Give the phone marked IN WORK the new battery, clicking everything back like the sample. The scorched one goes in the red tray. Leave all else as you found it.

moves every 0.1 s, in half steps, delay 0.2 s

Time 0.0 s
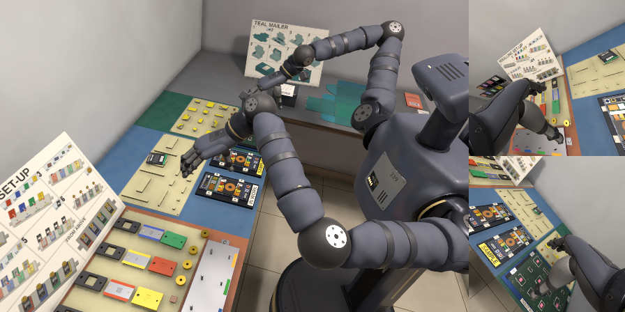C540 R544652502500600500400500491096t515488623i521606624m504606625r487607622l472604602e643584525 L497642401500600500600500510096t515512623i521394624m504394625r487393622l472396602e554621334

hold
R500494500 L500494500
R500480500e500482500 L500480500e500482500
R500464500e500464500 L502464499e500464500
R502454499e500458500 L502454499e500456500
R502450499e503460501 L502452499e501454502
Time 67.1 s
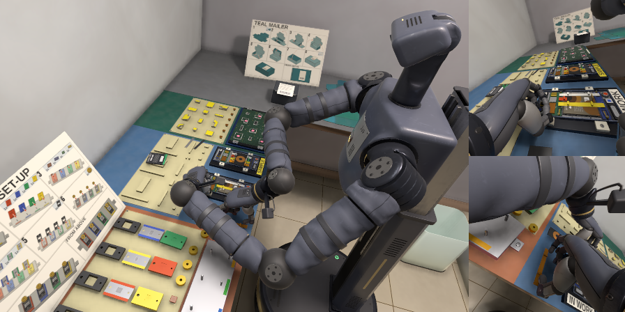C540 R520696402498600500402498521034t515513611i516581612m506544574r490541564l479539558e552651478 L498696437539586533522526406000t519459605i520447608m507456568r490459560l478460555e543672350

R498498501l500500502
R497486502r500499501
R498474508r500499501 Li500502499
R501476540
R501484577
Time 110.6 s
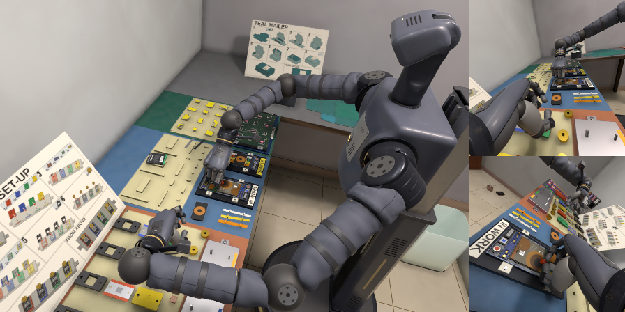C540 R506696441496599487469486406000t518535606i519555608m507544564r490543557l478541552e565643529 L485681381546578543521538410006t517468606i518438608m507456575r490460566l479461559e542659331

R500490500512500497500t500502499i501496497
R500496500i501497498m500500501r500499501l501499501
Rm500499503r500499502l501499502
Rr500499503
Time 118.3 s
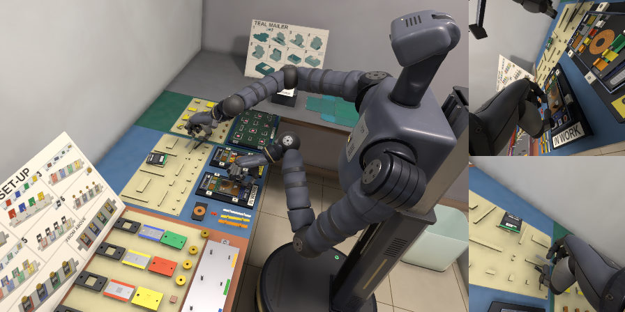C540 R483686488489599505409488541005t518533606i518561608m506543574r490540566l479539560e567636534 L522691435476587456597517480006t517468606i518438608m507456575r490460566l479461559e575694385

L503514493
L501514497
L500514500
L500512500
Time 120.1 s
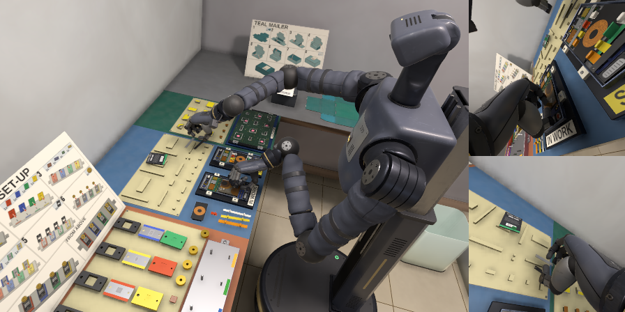C540 R483686488489599505409488541005t518533606i518561608m506543574r490540566l479539560e567636534 L522696434476587457597517480000t518464605i519446607m507456573r490460566l479461559e577695382

Lt501491495m500500497r500500497l501499497
Lt501490495i502513493m500500497r500500497
Li503513492m500500497r500500497l500500498
Lt501489494i503514491m500500497r500500497l500500498
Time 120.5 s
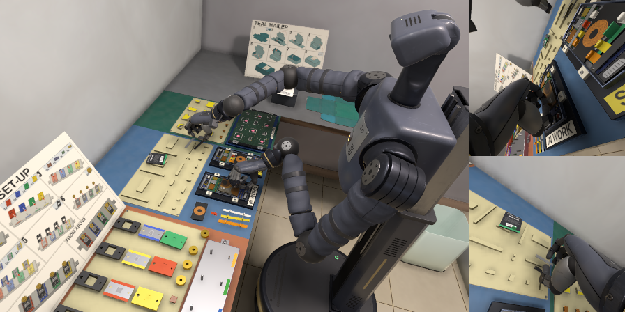C540 R483686488489599505409488541005t518533606i518561608m506543574r490540566l479539560e567636534 L522696434476587457597517480000t518460604i519447607m507456569r490460561l479460555e577695382

Li503514491m500500497l500500498
Lm500500497r500499497l500499498
hold
L503494501m500499497l500499498
L503480498r499499499
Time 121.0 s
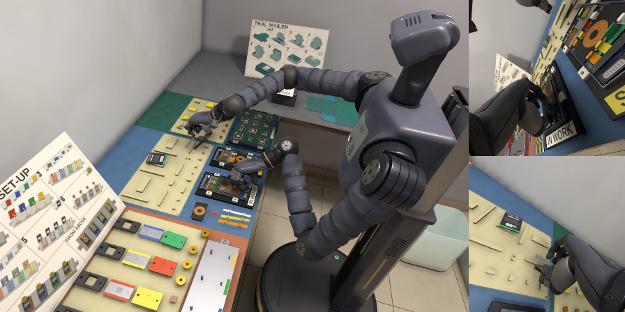C540 R483686488489599505409488541005t518533606i518561608m506543574r490540566l479539560e567636534 L522695434476587457597517480000t518460604i519448607m507456565r490459557l479459552e577695382

L503460498
L500444500
L491440479r500498499l500499500e487492516
L478450445e493498490
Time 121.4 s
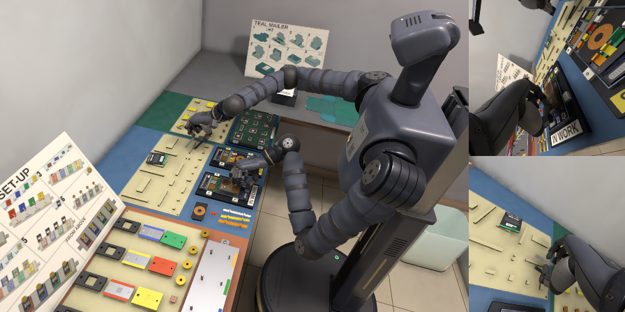C540 R483686488489599505409488541005t518533606i518561608m506543574r490540566l479539560e567636534 L523689434476587457597517480000t518460605i519448608m507455563r490458557l478459551e575693385

L467468418500498500500
L461488406
L462498403500498500500
L462500403
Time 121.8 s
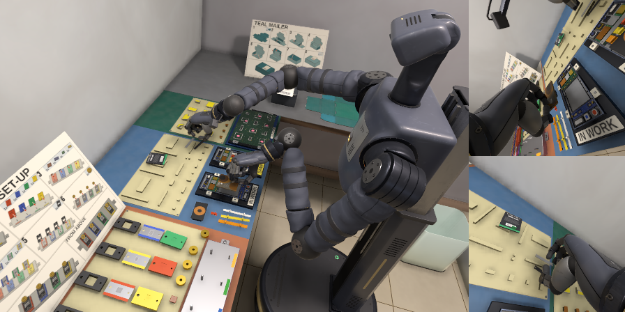C540 R483686488489599505409488541005t518533606i518561608m506543574r490540566l479539560e567636534 L517680421476587457597517481000t518460605i519448608m507455563r490457556l478458551e573694378

L462500403498498501500
L462502403e517500436
L461502401500498500500e526502449
L461500401501496502500
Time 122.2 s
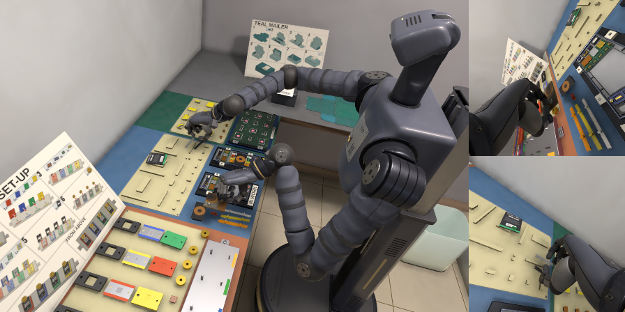C540 R483686488489599505409488541005t518533606i518561608m506543574r490540566l479539560e567636534 L509680399477587456597517482000t518460605i519448608m507455563r490457556l478458551e575694362

L462500403
L462502403498498501500
L462502403
L460500404500498500500
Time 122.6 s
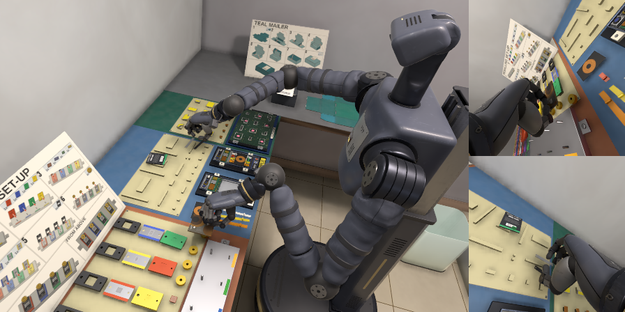C540 R483686488489599505409488541005t518533606i518561608m506543574r490540566l479539560e567636534 L500681377478587456597517484000t518460605i519448608m507455563r490457556l478458551e579692350

L462500403500496500500
L462502403
L462502403498498501500
L462500403
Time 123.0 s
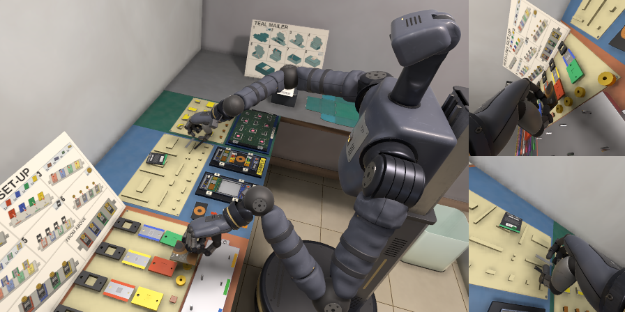C540 R483686488489599505409488541005t518533606i518561608m506543574r490540566l479539560e567636534 L491681356479587456598516486000t518460605i519448608m507455563r490457556l478458551e581688338

L462500403501498502500
L462500403501496502500
L462500403
L462500403498498501500
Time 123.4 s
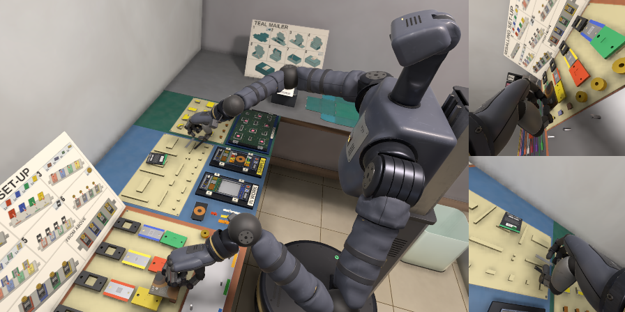C540 R483686488489599505409488541005t518533606i518561608m506543574r490540566l479539560e567636534 L483682334479587456598517487000t518460605i519448608m507455563r490457556l478458551e580683329

R495500496 L462502403498498501500
R483502489500496500500 L460502404498498501500
R464504478500490500500 L459500402
R445506465500486500500 L461500401500498500500
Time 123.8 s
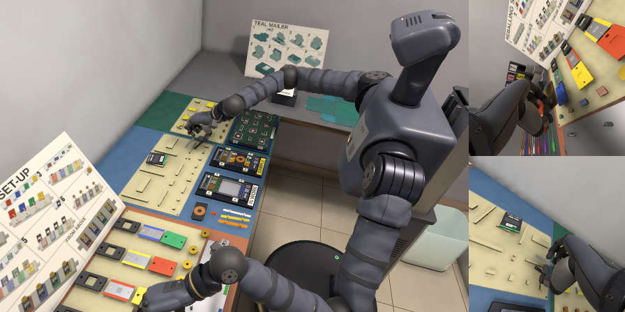C540 R482686487489599505409488540005t518533606i518561608m506543574r490540566l479539560e566636533 L474682312480587455598517489000t518460605i519448608m507455563r490457556l478458551e577677322

R431510455501482502500 L462502403500496500500
R423510450501478502500e459496438 L460502404
R423512450499478503500e461496435 L462502407498498501500
R430518456499482503500e467500433 L464500414
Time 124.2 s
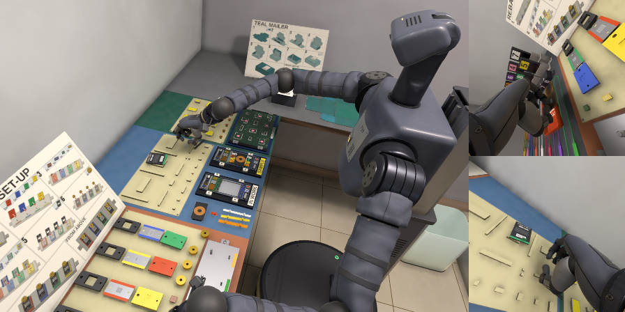C540 R469688479489599504405488529005t518533606i518561608m506543574r490540566l479539560e558636522 L465683290482587455598516491000t518460605i519448608m507455563r490457556l478458551e571669317

R450524468499486503500 L469500429
R477528487 L478500450
R496524498 L489500473498498501500
R501512502500500500500 L497496492
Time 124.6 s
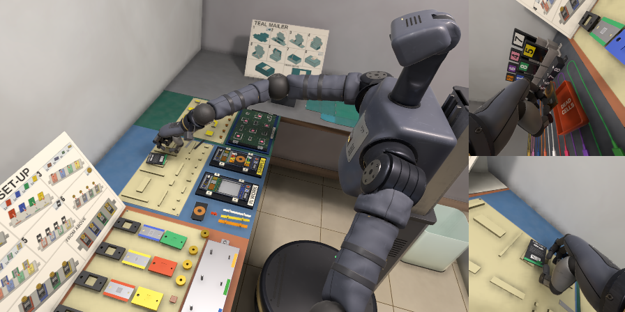C540 R456692470488599502402487517005t518533606i518561608m506543574r490540566l479539560e553638510 L458683272482587455598516492000t518460605i519448608m507455563r490457556l478458551e563661314

R501502502 L500498500i503514489
hold
hold
L500508507500496500500
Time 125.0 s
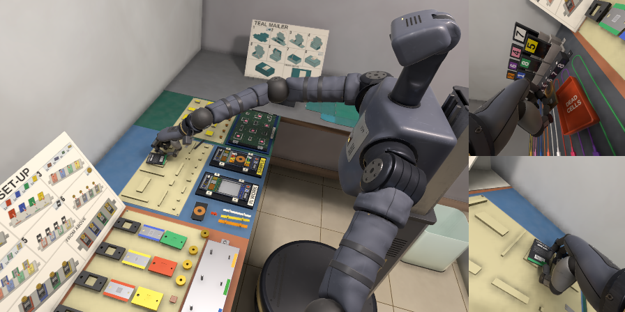C540 R456694471488599502402487517005t518533606i518561608m506543574r490540566l479539560e553638510 L457683269482587454598517493000t518460605i519448608m507455563r490457556l478458551e562660314

L499518513500492500500
L498536516500488500500
L498550516500486500500
R500506500 L499552510
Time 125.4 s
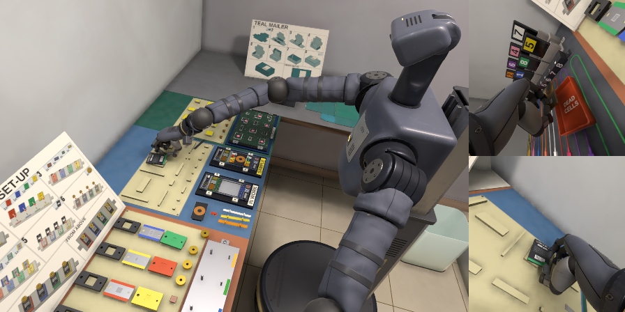C540 R456694471487599502402487517005t518533606i518561608m506543574r490540566l479539560e553638510 L457687271484587453599517498000t518460605i519448608m507455563r490457556l478458551e562663316

R500514500 L501544504
R500516500 L501532502
R500512500 L501520502
L500508500
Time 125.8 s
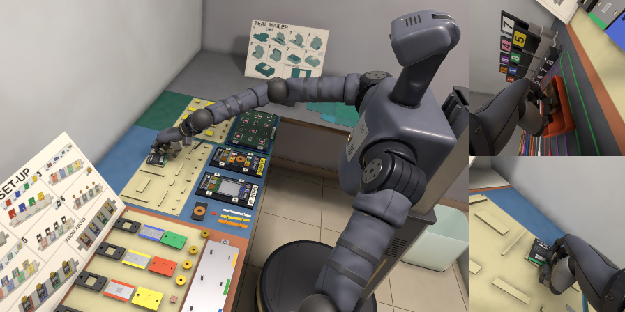C540 R456696471488599502402487517005t518533606i518561608m506543574r490540566l479539560e553640509 L457697273486587453599517502000t518460605i519448608m507455563r490457556l478458551e562667319

hold
hold
hold
R500502500t500505500i500495500 L500504500502498499500t500494497i501508495
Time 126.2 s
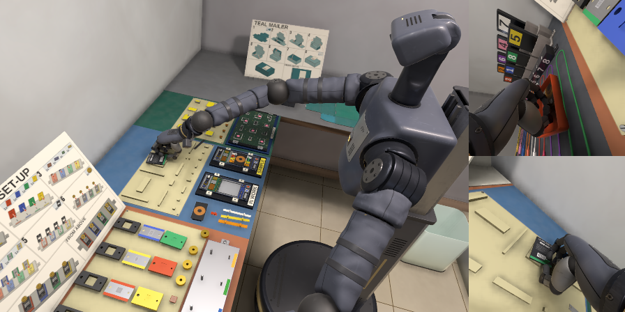C540 R456698471487599502402487517005t518533606i518561608m506543574r490540566l479539560e553640509 L457698273486587453599517502000t518460605i519448608m507455563r490457556l478458551e562667320

Lt500500501i500501500
Ri501495500 Lt500502500i499499500
Ri501495500 Lt500503500i497497500
Ri501495500 Lt500504501i499496500
Rt500501500i500495500 Lt500506502i499492500m500501503r500501502l500501501
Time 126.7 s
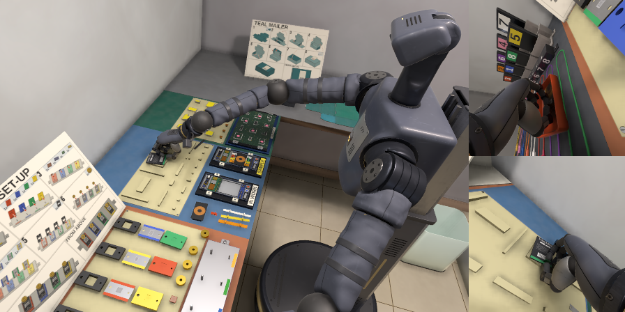C540 R456698471487599502402487517000t518538606i519556608m506543574r490540566l479539560e553640509 L457698273487587453599516503000t518461605i520447608m507455563r490457556l478458551e562667320

Rt500503500 Lt500503501i498491500m500501507r500502505l501502505
Rt500499500i500499500 Lt500502501i499495500m500502507r500501504l500501503
Rt500505496i501495496m500500499r500500498l500500499 Li499499500m499500506r500503504l501501505
Rt501511493i502489492m500500497r500500497l501500497 Li500501500m499500505r500502504l501501504
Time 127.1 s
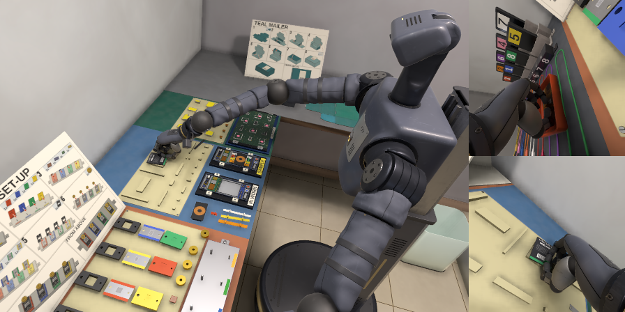C540 R456698471487599502402487517000t517539607i519552609m506543574r490540566l479539560e553640509 L457699273487587453599516503004t518466606i518439608m507456568r490458559l478460554e562667320

Rt502515491i503486490m500500497r500500497 Lm500500502
Rm500500497r500500497l501500497 Lm500500502r500500502l500500502
Rt502515491m500500497r500500497l501500497 Lr500500502
Ri503486490m500500497r500500497 Ll500500501
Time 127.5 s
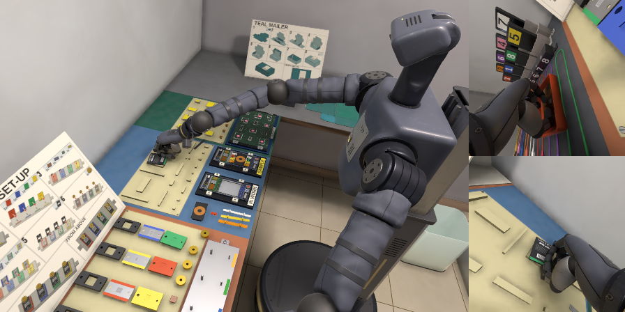C540 R456698471487599502402487517000t517539606i520551608m506543571r490540563l479539557e553640509 L457699273487587453599516503004t518466607i518439608m506457573r490460564l479461558e562667320

Rm500500497r500500497l500500498
Rm500500497r500500497l500500498 Lr500499501
hold
R500494500m500500497r500501498l500501498 L500492500
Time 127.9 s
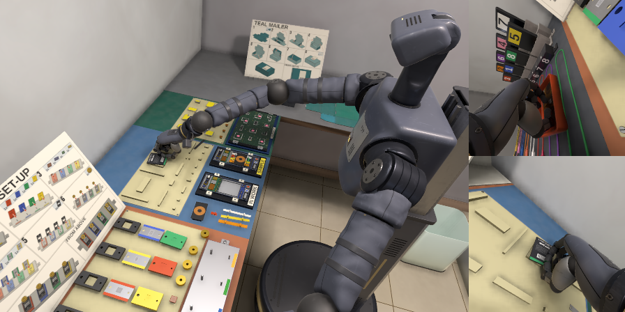C540 R456698471487599502402487517000t517539606i519551608m506544567r491540559l479539554e553640509 L457699273487587453599516503004t518466607i518439608m506457573r490460566l479461559e562667320

R500488500 L502476499
R500480500 L503454501
R501470502m500501498r499501499l500501499 L501430502500502500500
R511466498 L505428518505508497500
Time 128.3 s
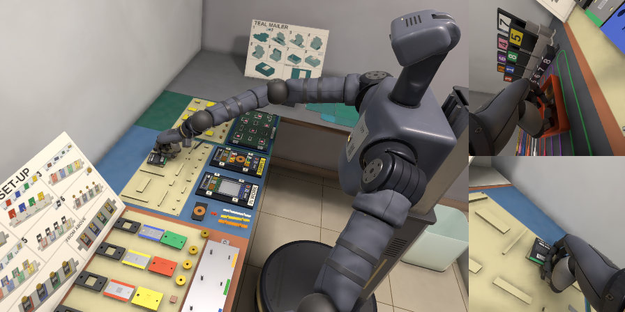C540 R456696471488599502402487517000t517539606i519551608m506544565r491541557l479540552e553639509 L457695273487587453599516503004t518466607i518439608m506457573r490460566l479461559e562666319

R525468491498502501500 L513444544512518492500
R540478481498504501500r500502499l500501499 L518468563518526491500
R554490473500504500500e508496523 L521486568521530491500
R562498471502504499500 L521498570522530490500
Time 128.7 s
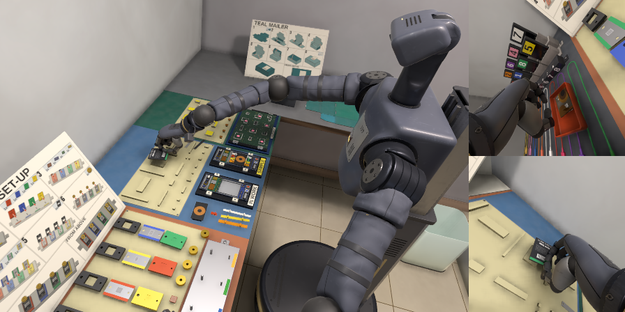C540 R461689468487599502403487518000t517539606i519551608m506545563r490542556l478541551e554637514 L459681281485591461599512492004t518466607i518439608m506457573r490460566l479461559e563662315

R562500471500506500500 L519500572521530488500
R561502469499506498500 L519500569521530488500
R562500471501504497500 L519500569524530489500
R562498471502504499500e504504507 L519502572524530489500
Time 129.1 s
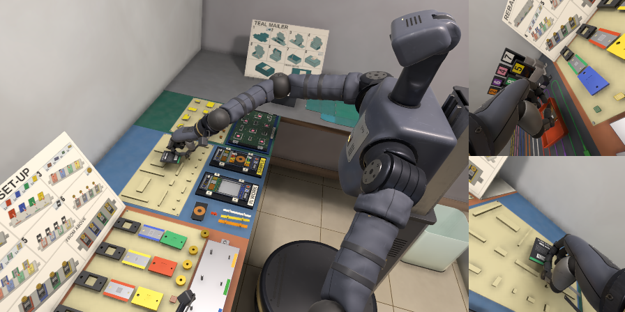C540 R473689462487599502403486522000t517539606i519551608m506545563r490543556l478542551e557639518 L463681296486596477596508473004t518466607i518439608m506457573r490460566l479461559e564663314

R561502469500504500500e502502503 L519502572521530488500
R561500469500506500500 L519500572521530488500
R562500471 L518500570522530490500
R561500469499504498500 L518502570522530490500
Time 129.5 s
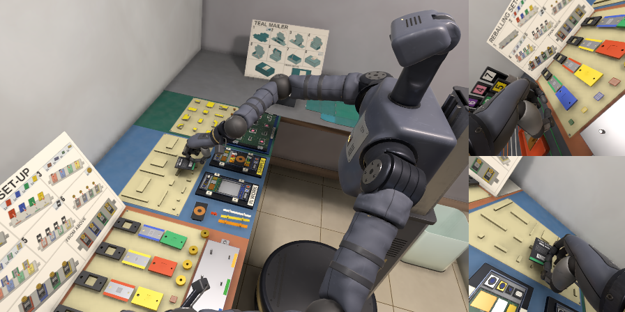C540 R486689456487599503404486525000t517539606i519551608m506545563r490543556l478542551e558640519 L467681312491599496588506453004t518466607i518439608m506457573r490460566l479461559e563663316

R561500469499506498500 L518500570521530488500
R561500469e497510485 L518500570521530488500
R562502471502504499500e496508483 L516500571522530490500
R562500471502506499500e495512482 L516500571522530490500
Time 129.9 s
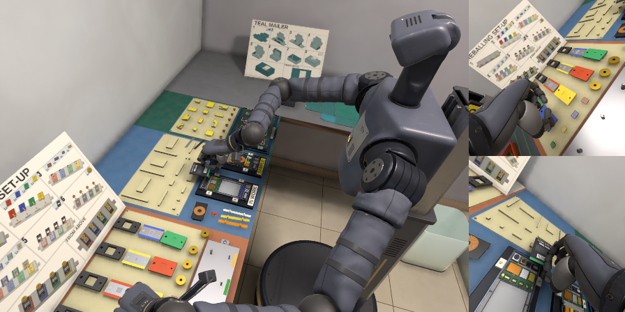C540 R500689449487599503405487529000t517539606i519551608m507545563r490543556l478542551e558643517 L472681328500599513576508435004t518466607i518439608m506457573r490460566l479461559e559664319

R561500469500506500500e494516477 L518502570521530488500
R559500470e496516476 L515502569519528489500
R560500472501504497500e497518473 L516502571519528489500
R549508477501504497500e498518475 L517500573521530488500
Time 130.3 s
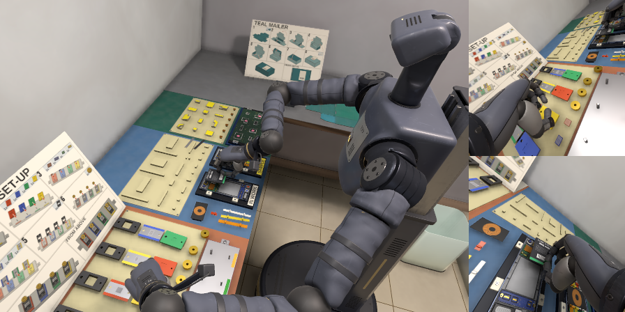C540 R515689442487599504406486532000t517539606i519551608m507545563r490543556l478542551e557647512 L476681347514595528558516420004t518466607i518439608m506457573r490460566l479461559e553665325

R532520483500502500500 L516500571522530490500e477496520
R516526492500502500500 L516502571521530491500e481488508
R505522497 L516502571519528489500e479486509
R502514499 L515502569521528488500e476492521
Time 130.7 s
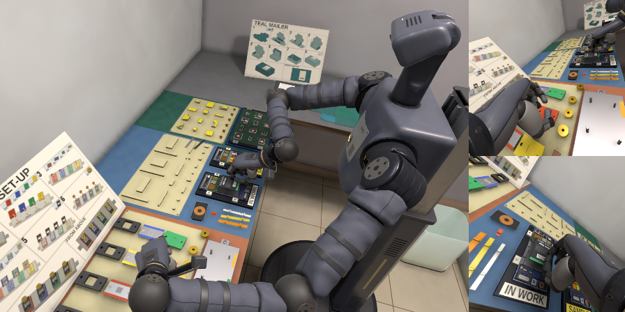C540 R523693438488599505407487535000t517539606i519551608m506545563r490543556l478542551e557650508 L480681363529588538539525412004t518466607i518439608m506457573r490460566l479461559e548665330

L514502565519526489500e475494527
L513502556516522492500e480494523
L509500539511516495500
R501500502 L506500523508508497500
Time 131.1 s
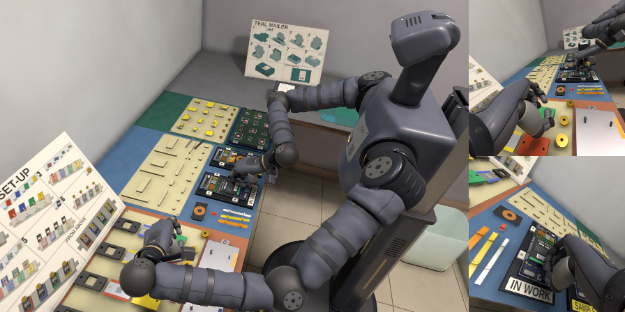C540 R523694438488599505407487535000t517539606i519551608m507545563r490543556l478542551e558651508 L484681378544579542524535409004t518466607i518439608m506457573r490460566l479461559e543663335

hold
L501500502500500500500
hold
hold
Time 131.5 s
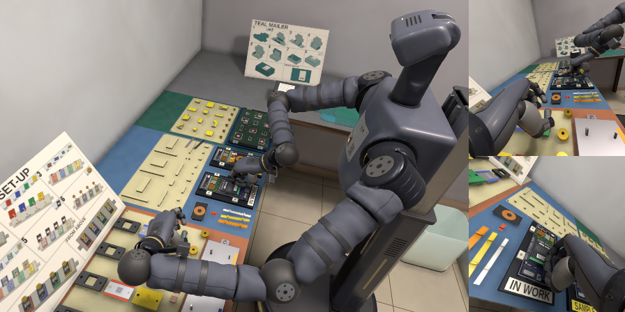C540 R524695438488599505407487535000t517539606i519551608m507545563r490543556l478542551e558651508 L485681381546578543521538410004t518466607i518439608m506457573r490460566l479461559e542663337

R498500501499500503500
R496502501499500506500
R498506501499502506500
R498508501501502504500
hold
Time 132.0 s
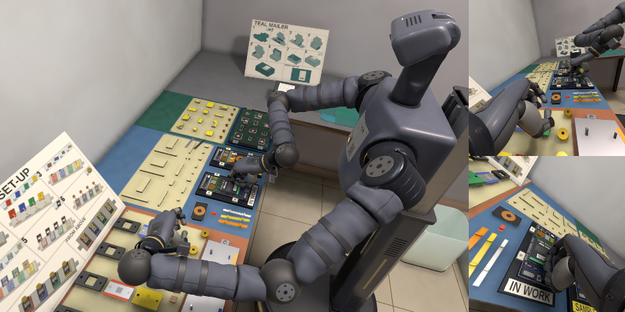C540 R523695438485599504408485535000t517539606i519551608m506545563r490543556l478542551e558652508 L485681381546578543521538410004t518466607i518439608m506457573r490460566l479461559e542663337

hold
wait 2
R501500502
R501502502500498500500
R501504502
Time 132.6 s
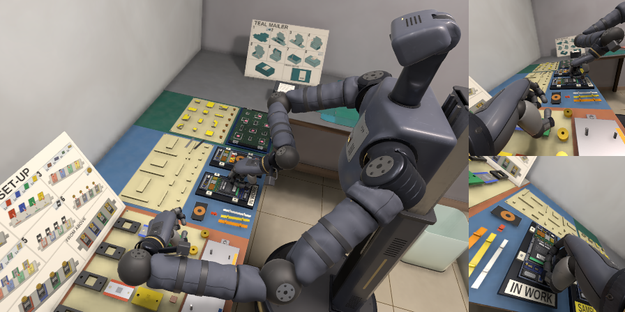C540 R523696438484599505408484535000t517539606i519551608m506545563r490543556l478542551e558652508 L485681381546578543521538410004t518466607i518439608m506457573r490460566l479461559e542663337

R500506500
R500506500
hold
hold
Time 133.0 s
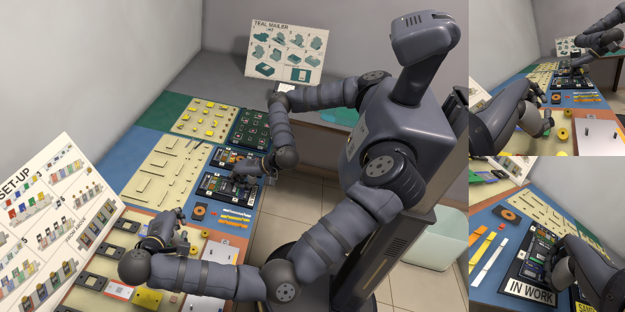C540 R523697438484599504408484535000t517539606i519551608m507545563r490543556l478542551e558652508 L485681381546578543521538410004t518466607i518439608m506457573r490460566l479461559e542663337

Rt502508496i502492495
Rt500500501i500499500
Rt500498500i500501500
Rt500497500i500503500
Rt500496500i499504500
Rt500492501i499509500m500499503r500499502l500499501
Rt500491502i499507500m500500506r500497503l501498505
Rt501492502m500500506r500498506l500499504
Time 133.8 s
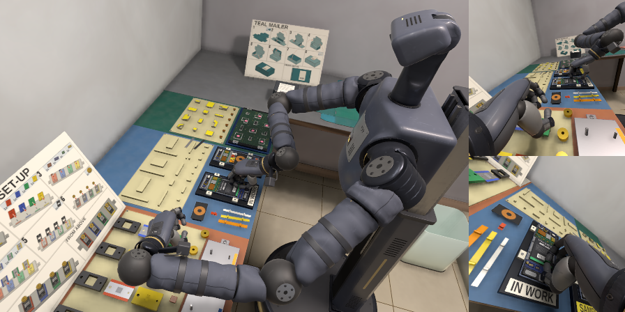C540 R523697438484599504408484535000t517537606i519555608m506544563r490543556l478542551e559653508 L485681381546578543521538410004t518466607i518439608m506457573r490460566l479461559e542663337

Rt501494501m500500506r500499504l501498504
Rm500499505l500499504
Rt501494501r500500502l501499504
Rt501494501m500500502r500500502
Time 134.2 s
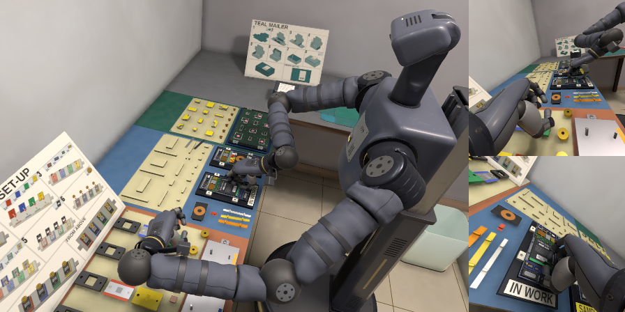C540 R522697439484599504408484535006t517532606i518561608m507544571r490540561l478539556e558652508 L485681381546578543521538410004t518466607i518439608m506457573r490460566l479461559e542663337

Rt501494501m500501502r500500502
Rt501494501r500500502l500500501
Rr500500502
R506496498r500500502
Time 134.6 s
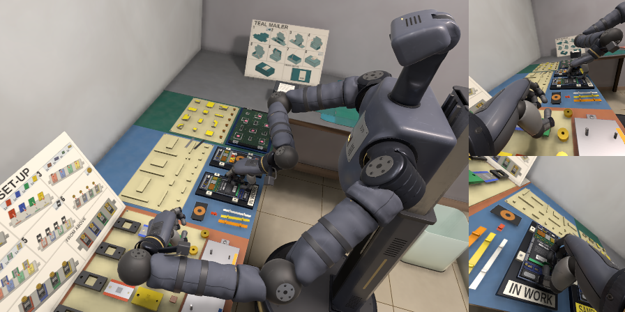C540 R522697439485599504408484535006t518531605i518561608m507544574r490540564l479539559e558652509 L485681381546578543521538410004t518466607i518439608m506457573r490460566l479461559e542663337

R506480498
R501472494501494502500t500496501
R492476488500482500500t499504500
R486484483502470499500t499507499
